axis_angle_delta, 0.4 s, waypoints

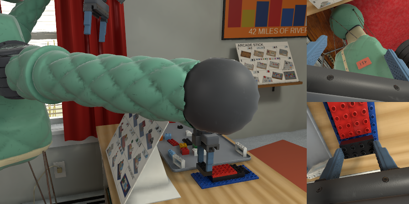R 604 -405 869, 0 0 -100, -34 -94 0, 56. L 364 -90 1310, -21 -15 -97, -72 -65 26, 110. Base. Camera -41 -1020 1336, 55 79 -27, 82 -58 -2

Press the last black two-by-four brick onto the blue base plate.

right position: 0.0 0.0 -1.8; rotation: 0.21 -0.35 0.91 0.4; gripper: 4.7
left position: 0.0 0.0 0.0
base: 0.0 -0.1 0.0
